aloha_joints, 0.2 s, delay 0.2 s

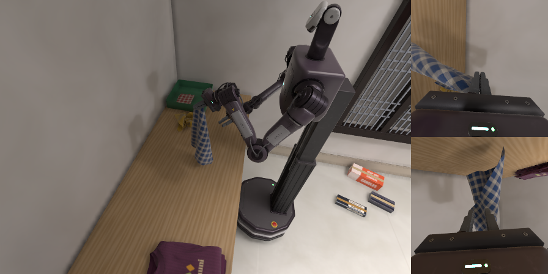R joints -11 41 -40 106 2 8 23, 436 -49 244, 70 68 -21, -70 71 0, 26. L joints 28 14 -16 119 -83 -85 14, 566 118 478, 82 -1 -57, 57 -1 82, 2. Torso joints 939. Base. Camera 357 987 1145, 12 -70 -70, -98 -20 2
[0.497, 0.247, -0.287, 2.078, -1.447, -1.482, 0.239, 0.02, -0.198, 0.718, -0.699, 1.852, 0.041, 0.133, 0.395, 0.24, 0.939, 0.000, 0.000, 0.000]

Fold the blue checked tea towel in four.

[0.497, 0.247, -0.288, 2.078, -1.448, -1.482, 0.238, 0.00, -0.198, 0.718, -0.699, 1.852, 0.041, 0.134, 0.395, 0.24, 0.939, 0.000, 0.000, 0.000]
